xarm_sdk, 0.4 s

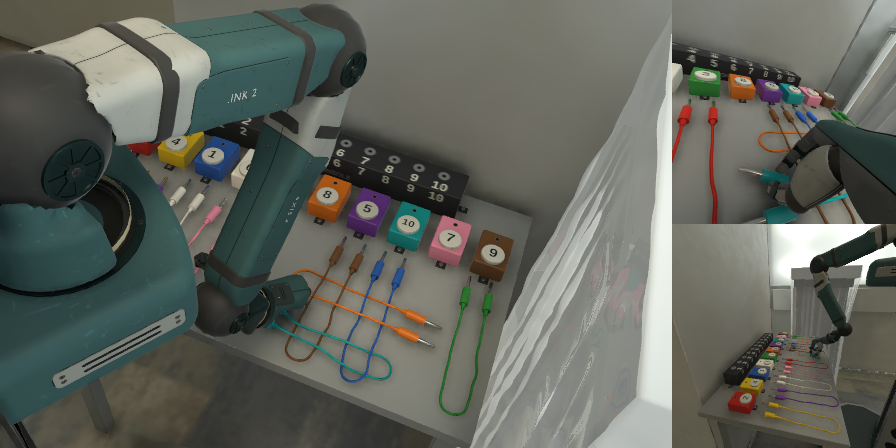R 362 97 735, 13 35 -93, 97 -22 5, 3, tips 15 34 123, 16 60 124, 7 44 71. Base. Camera -12 -411 1653, 46 48 -75, 79 -60 9
arm.set_servo_cartesian([361.6, 97.2, 735.0, 176.9, -21.7, 78.6])
arm.set_gripper_position(24)
arm.move_thumb(15.3, 33.9, 123.1)
arm.move_index(15.8, 59.5, 124.2)
arm.move_middle(6.5, 43.7, 70.9)
base.move(0.0, 0.0, 0.0)

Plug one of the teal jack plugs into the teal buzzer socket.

arm.set_servo_cartesian([360.6, 95.3, 733.7, 176.3, -37.4, 66.3])
arm.set_gripper_position(0)
arm.move_thumb(16.3, 38.6, 122.2)
arm.move_index(16.8, 54.4, 123.2)
arm.move_middle(6.6, 43.8, 66.9)
base.move(0.2, 0.0, 0.0)
